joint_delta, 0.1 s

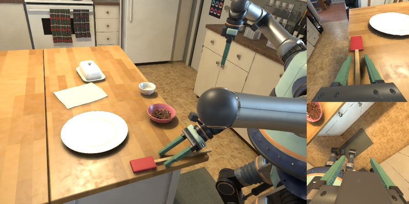R joints 117 54 -86 119 -63 104 -111, 332 -211 1083, 0 0 -100, 0 -100 0, 80. L joints 100 32 -136 130 -141 102 150, 419 279 874, 61 56 -56, 67 -74 -1, 40. Torso joints 317. Camera 309 796 1427, 27 -80 -54, -92 -37 9

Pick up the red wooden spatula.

L503502500504501501499500
